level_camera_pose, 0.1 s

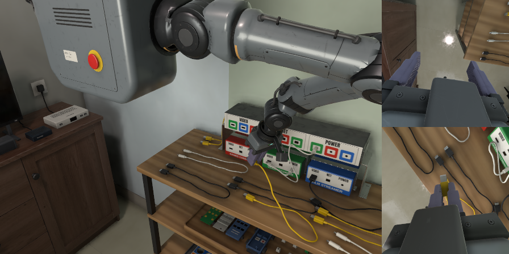R 175 539 796, -19 92 35, 89 0 46, 14. L -279 345 1256, 0 100 0, 80 0 -60, 94. Base. Camera 704, -2 46 89, 100 5 0
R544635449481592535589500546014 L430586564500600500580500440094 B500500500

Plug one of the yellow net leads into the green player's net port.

R547624453487591538595500532000
